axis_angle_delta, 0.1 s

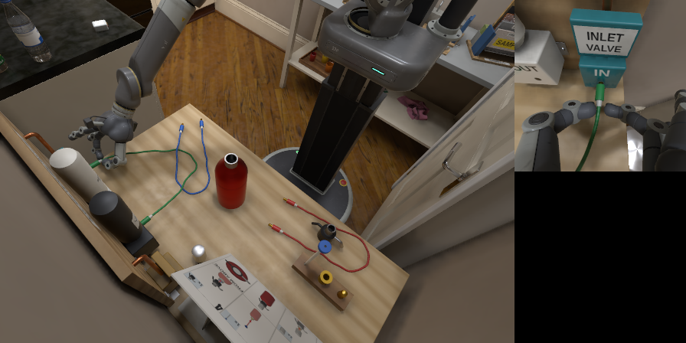R 720 -449 51, 68 -3 -73, -3 -100 1, 11, tips 0 -19 158, 30 123 158, 0 16 160, -30 123 159. Camera 816 195 792, -46 -29 -84, -63 77 8

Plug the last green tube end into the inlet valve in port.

position: 0.0 0.1 0.1; gripper: 0.2; thumb: 0.0 0.4 0.0; index: 0.0 0.2 -0.1; middle: 0.0 -0.4 0.0; ring: 0.0 0.3 -0.1
